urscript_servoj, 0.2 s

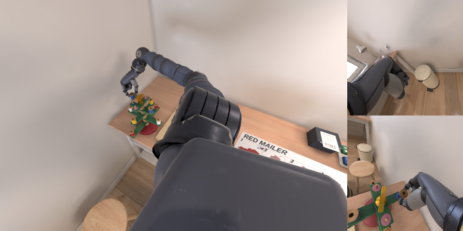R joints 15 62 -1 70 93 -78 -48, 481 -524 259, -11 17 -98, 85 52 -1, 11, tips 15 28 124, 16 63 126, 6 45 63, -10 43 56, -22 42 50. L joints 9 79 -75 121 -28 -64 125, 338 410 118, 23 12 -97, -88 -41 -26, 0, tips 21 -44 80, 18 -48 125, 6 -43 74, -10 -40 66, -22 -39 60. Torso joints 881. Base. Head -71 52. Camera 76 -71 785, 20 -58 -79, -95 -32 0
servoj([0.2651, 1.0744, -0.0109, 1.2141, 1.6314, -1.3643, -0.8306]) # right
rq_move(226) # right
set_thumb([0.015, 0.028, 0.124]) # right
set_index([0.016, 0.063, 0.126]) # right
set_middle([0.006, 0.045, 0.063]) # right
set_ring([-0.010, 0.043, 0.056]) # right
set_little([-0.022, 0.042, 0.050]) # right
servoj([0.1537, 1.3838, -1.3061, 2.1056, -0.4805, -1.1247, 2.1766]) # left
rq_move(255) # left
set_thumb([0.021, -0.044, 0.080]) # left
set_index([0.018, -0.048, 0.125]) # left
set_middle([0.006, -0.043, 0.074]) # left
set_ring([-0.010, -0.040, 0.066]) # left
set_little([-0.022, -0.039, 0.060]) # left
set_torso([0.881])
set_base([0.000, 0.000, 0.0000])
set_head([-1.2400, 0.9092])

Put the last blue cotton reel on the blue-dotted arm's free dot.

servoj([0.2759, 1.0569, -0.0229, 1.2143, 1.6236, -1.3586, -0.8393]) # right
rq_move(255) # right
set_thumb([0.016, 0.040, 0.121]) # right
set_index([0.018, 0.050, 0.122]) # right
set_little([-0.021, 0.041, 0.051]) # right
servoj([0.1530, 1.3842, -1.3066, 2.1061, -0.4821, -1.1250, 2.1780]) # left
set_thumb([0.022, -0.045, 0.081]) # left
set_index([0.017, -0.048, 0.125]) # left
set_middle([0.006, -0.043, 0.075]) # left
set_base([0.000, 0.000, 0.0004])
